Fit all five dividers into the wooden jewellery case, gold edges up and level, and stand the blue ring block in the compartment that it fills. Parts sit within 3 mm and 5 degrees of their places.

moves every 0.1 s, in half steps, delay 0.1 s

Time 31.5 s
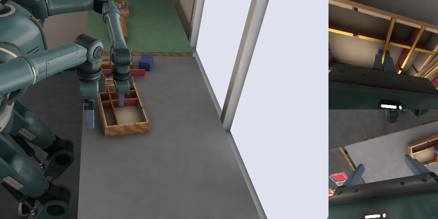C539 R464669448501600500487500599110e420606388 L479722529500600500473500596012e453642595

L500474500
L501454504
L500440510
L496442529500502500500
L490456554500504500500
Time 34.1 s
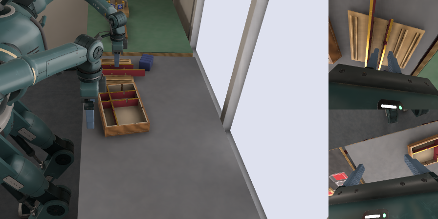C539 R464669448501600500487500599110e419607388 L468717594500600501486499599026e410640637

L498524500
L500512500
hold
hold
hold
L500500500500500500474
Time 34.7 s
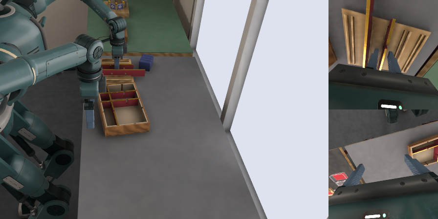C539 R464668448501600500487500599110e419607388 L468721594500600501486499599026e411642636

hold
hold
hold
hold
hold
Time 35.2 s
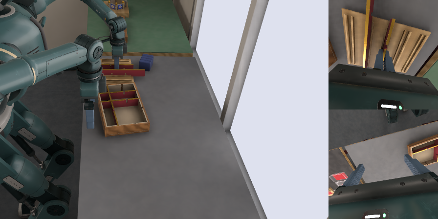C539 R464668448501600500487500599110e419607388 L468721594500600501486499599004e411642636

L500494500
L500482500
L500464500
L500444500
L501436494500494500500e492474501
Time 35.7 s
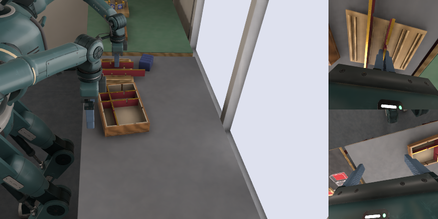C539 R464668448501600500487500599110e419607388 L468716594500600501486499599004e410641637

L504440485500484500500
L506458473500470500500
L508480460500452500500
L510492448500438498500
L513498439500428498500
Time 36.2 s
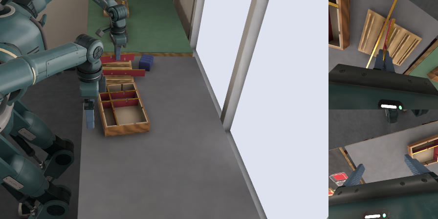C539 R464668448501600500487500599110e419607388 L469705588500600501460499592004e412637635

L514500435500424498500e550486472
L514502435500422500500
L512500435502422500500
L512500435502422500500
L512500433502420498500
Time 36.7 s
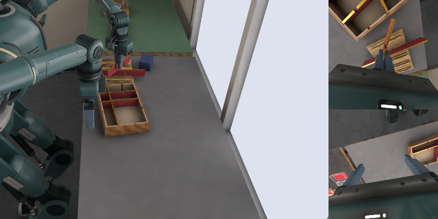C539 R464668448501600500487500599110e420607388 L473705571500600502411499546004e425634628

L512500433500420498500e550486454
L514498435500422500500
L515498437500422500500
L512500435502422500500
L512500433502422500500
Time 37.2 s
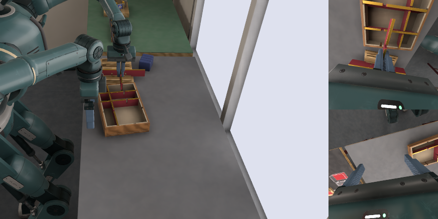C539 R464668448501600500487500599110e420607388 L476705554499600503403499478004e438631616

L512500433500422500500
L512500435500422500500
L512500435500420502500e534492442
L512500433502420502500
L512500433502422500500
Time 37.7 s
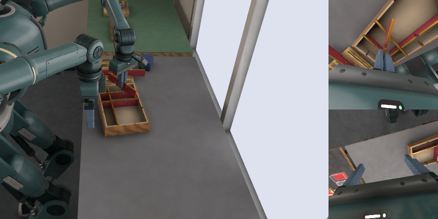C539 R464668448501600500487500599110e419607388 L479705536496600502441499420004e448630602

L512500433500422500500
L512498435500422502500
L513498437500426502500
L512500444500434500500
L509504454500446500500
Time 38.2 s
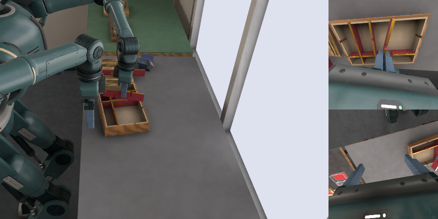C539 R464668448501600500487500599110e420607388 L482705520494600500504500400004e454630587

L505510469500464500500
L502516484500480500500
L501518496
L500514500
L500508500
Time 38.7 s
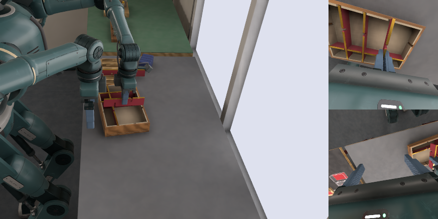C539 R464668448501600500487500599110e420607388 L483708514494600498527500404004e456631580

hold
hold
hold
L496504501
L494508501498500502500
L496512501
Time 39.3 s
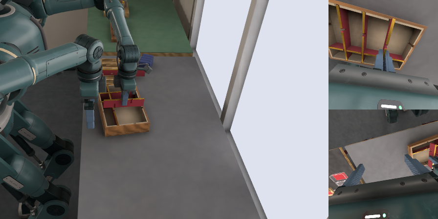C539 R464668448501600500487500599110e420607388 L483709514494600498527500404004e456632580

L498512500
L500512500
L500512500
L504512501
L506510501502500498500
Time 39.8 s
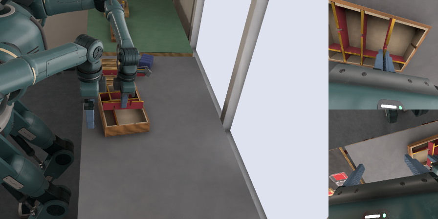C539 R464668448501600500487500599110e420607388 L482713514493600498527500404004e457634580

L504512501503500493500
L502516500502500490500
L500522500502500490500e501494492
L500526500501500492500
L498526500501500496500
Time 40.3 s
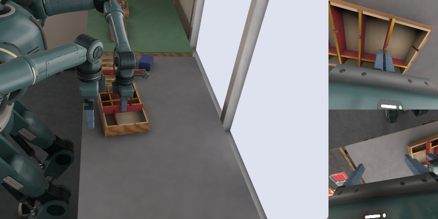C539 R464668448501600500487500599110e420607388 L483717514499600500527500404004e457634579

L498526500
L500522500
L500516500
hold
hold
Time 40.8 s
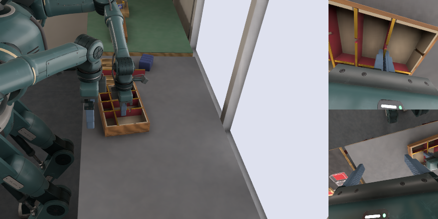C539 R464668448501600500487500599110e420607388 L483722514501600500527500404004e457636578

L500502500500500500522
L500498500
L500490500
L500476500
L498458500
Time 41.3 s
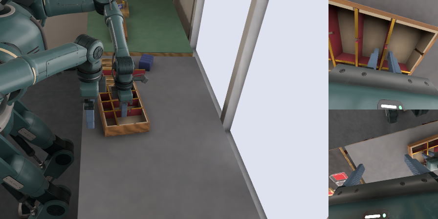C539 R464668448501600500487500599110e420607388 L482721514501600500527500404026e457636578

L499442506
L501442522
L502452542500502500500
L501472573500504502500
L501486597500506502500
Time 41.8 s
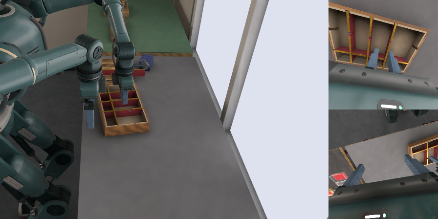C539 R464668448501600500487500599110e420607388 L483708520501600500526500403026e455629584

L502498615500506500500
L503500623500506500500
L503500627500506500500e447496587
L501500627502506502500
L501502625502506502500
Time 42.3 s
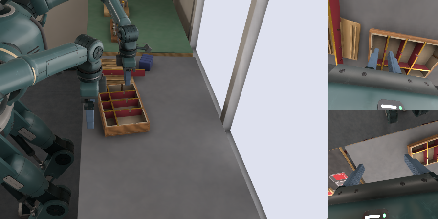C539 R464668448501600500487500599110e420607388 L483707551501600499521499402026e444628607

L501504625500506500500
L502506617500506500500
L502512605502506500500
L502518577
L502522552500502502500
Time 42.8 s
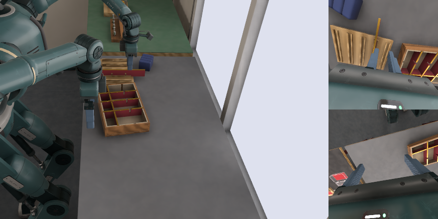C539 R464668448501600500487500599110e420607388 L484709581500600500516500401026e429631624

L500518526500502500500
L500512510
hold
hold
hold
L502508498
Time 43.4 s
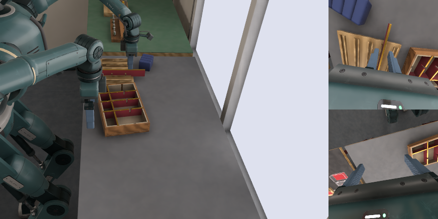C539 R464668448501600500487500599110e420607388 L484712586500600500515500401026e426633627

L504518497
L502534500500500502500e513506492
L502540500
L500536498
L500524500
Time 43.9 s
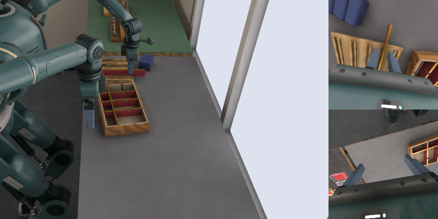C539 R464668448501600500487500599110e420606388 L485719585499600500515500401026e428635626

L500512500
L500504500
hold
hold
L500500500500500500474
hold
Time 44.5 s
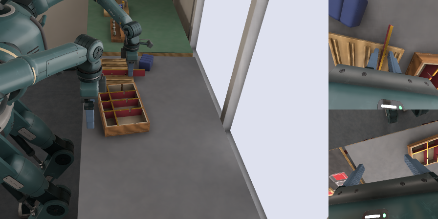C539 R464668448501600500487500599110e420606388 L484721585499600500515500401026e429636625

L500500500
hold
hold
hold
L500494500
L500484500
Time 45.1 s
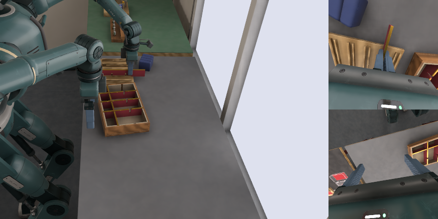C539 R464668448501600500487500599110e420606388 L484721585499600500515500401004e429636625

L500466500
L500446500
L501436492500504500500
L503440477500512500500
L505458453500526502500
